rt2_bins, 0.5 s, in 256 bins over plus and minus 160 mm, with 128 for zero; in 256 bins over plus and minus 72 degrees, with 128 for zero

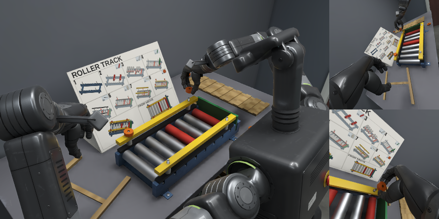R 477 -125 161, 10 -3 -99, 96 -27 10, 24, tips 15 26 124, 24 66 125, 6 65 126, -10 43 55, -22 42 51. L 360 400 281, 11 -13 -99, -63 76 -17, 38, tips 15 -20 124, 24 -73 125, 6 -73 125, -10 -40 66, -22 -39 59. Base. Camera -89 614 693, 57 -60 -56, -72 -70 2

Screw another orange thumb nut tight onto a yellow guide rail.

0 127 131 113 124 130 128 230 128 128 128 128 128 128 128 128 128 128 128 128 128 128 128 128 128 128 128 128 128 153 128 128 128 128 128 128 128 128 128 128 128 128 128 128 128 128 128 128
